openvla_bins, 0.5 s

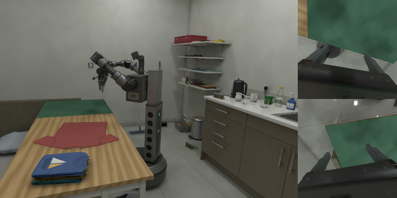R -585 -172 2519, -27 96 10, 43 21 -88, 110. L -526 -99 2201, -4 98 21, -43 -21 88, 110. Base. Camera 592, 4 -98 -21

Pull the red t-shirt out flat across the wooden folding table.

128 129 128 128 128 128 255 128 128 127 128 128 128 255 146 130 179
